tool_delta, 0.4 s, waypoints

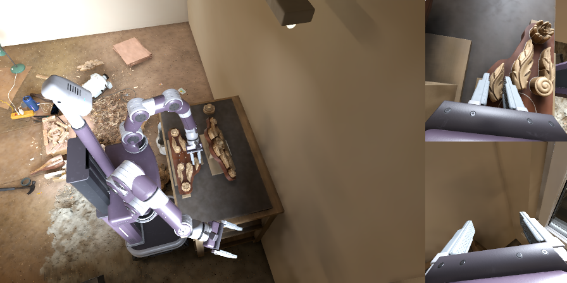R 105 1106 243, 89 41 -18, -24 11 -96, 94. L -78 1442 783, 13 84 -52, -97 0 -24, 30. Base. Camera 2302, 1 84 54, 100 -1 0

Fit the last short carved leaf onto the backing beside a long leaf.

R500500500 L499500500500500500515 B500500500
